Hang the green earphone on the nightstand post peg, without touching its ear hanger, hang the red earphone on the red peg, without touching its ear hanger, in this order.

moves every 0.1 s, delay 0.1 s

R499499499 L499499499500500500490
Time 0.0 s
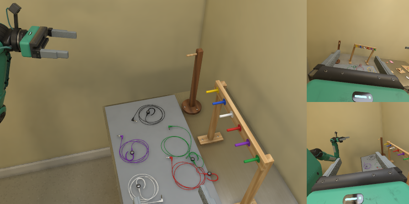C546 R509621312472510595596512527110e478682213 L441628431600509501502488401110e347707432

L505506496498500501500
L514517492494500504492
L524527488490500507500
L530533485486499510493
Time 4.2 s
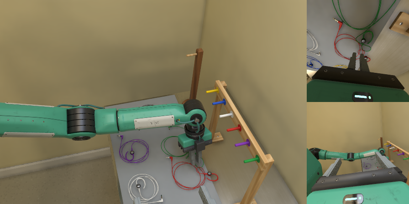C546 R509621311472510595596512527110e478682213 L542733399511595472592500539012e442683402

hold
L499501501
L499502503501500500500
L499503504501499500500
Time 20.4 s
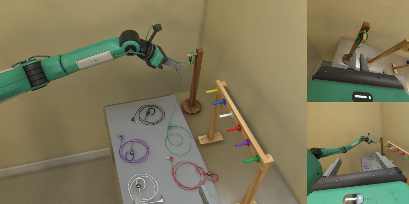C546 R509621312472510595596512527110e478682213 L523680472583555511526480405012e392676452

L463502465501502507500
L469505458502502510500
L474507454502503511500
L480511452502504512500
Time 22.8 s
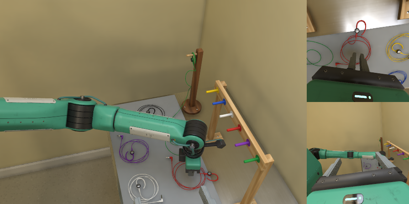C546 R509621311472510595596512527110e478682213 L538735390504600499496499400012e442679408

hold
hold
hold
hold
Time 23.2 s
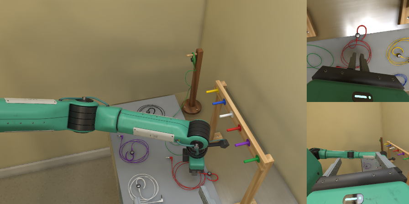C546 R509621311472510595596512527110e478682213 L540735391505600499496499400012e444677405

hold
L499499501
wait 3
L499499501
L501500501
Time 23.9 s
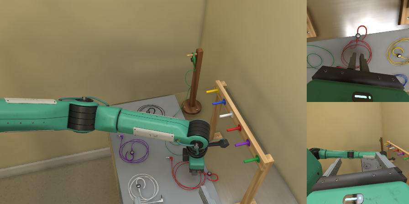C546 R509621311472510595596512527110e478682213 L540735391506600499496499400012e444677405

L503501501
L503502502
L503501502500499500500
L502501501
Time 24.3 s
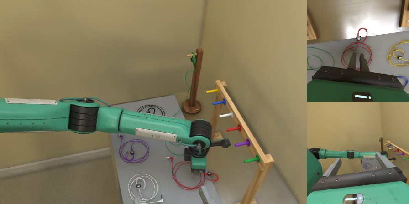C546 R509621311472510595596512527110e478682213 L542736392505600499496499400012e445676404

L502501501
L503501501
L503501501
L503501501
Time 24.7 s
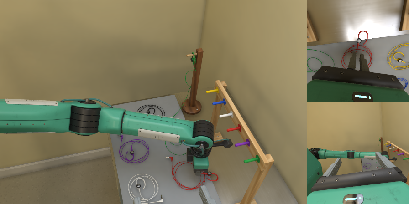C546 R509621311472510595596512527110e478682213 L544737393505600499497499400012e447675401

L503501501
L502501501
L502502502
L502501501501500500500
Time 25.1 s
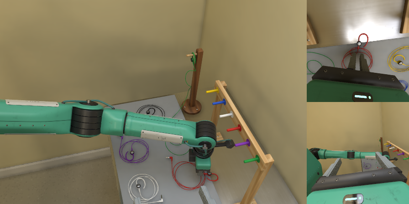C546 R509621311472510595596512527110e478682213 L546739393505600499497499400012e449673398

L502501501
L503501502500499500500
L502501501
L500502500
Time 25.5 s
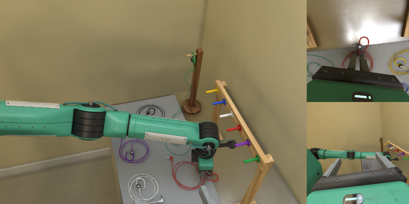C546 R509621311472510595596512527110e478682213 L548740394505600500498500400012e452670393

L499503501
L498503501
L497503500
L496503499
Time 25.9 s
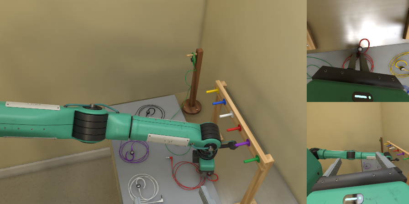C546 R509621311472510595596512527110e478682213 L549742394505600500498500400012e454668389

L496503500
L496504501
L496498500
hold
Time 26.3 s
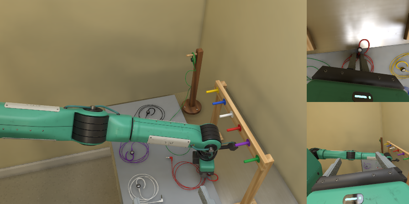C546 R509621311472510595596512527110e478682213 L549743394505600499498499400012e455667386

L496499501
hold
hold
hold
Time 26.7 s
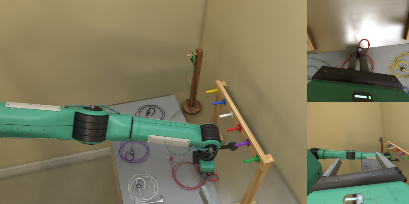C546 R509621311472510595596512527110e478682213 L549743394505600500498500400012e455668388

L496499500500500500494
L496499501500500500494
L496498500500500500495
hold
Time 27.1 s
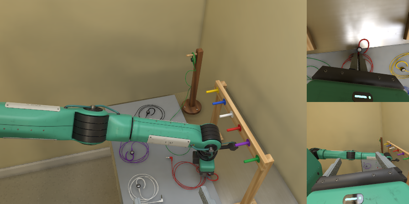C546 R509621311472510595596512527110e478682213 L549743394505600500498500400004e455668387

hold
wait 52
L495499500500500499497
hold
L496499501500500500500
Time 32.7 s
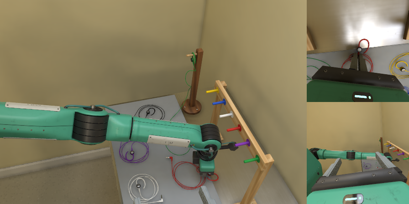C546 R509621311472510595596512527110e478682213 L549743394505600500498500400004e454669388

hold
hold
hold
hold
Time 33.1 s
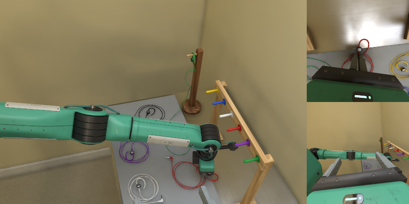C546 R509621311472510595596512527110e478682213 L549743394505600500498500400004e455668388

hold
hold
L491492499500499499500
L484485497501499498500
L479484497502498496500
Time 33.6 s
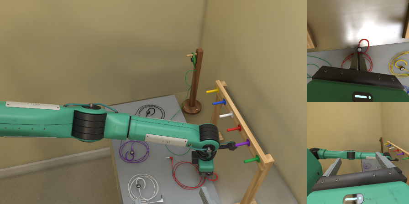C546 R510621311472510596596512527110e478682213 L547741393506600501499501400004e452671392

L475484495502496494500
L473484492503494492500
L472482491505493489500
L469476489506491485500
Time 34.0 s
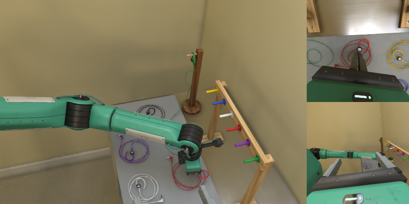C546 R509621311472510595596512527110e478682213 L537734390517598507506506400004e440680411

L467470488506488481500e468517527
L471466488506487478500
L477464489506488477500
L483462490506489477500e488501512
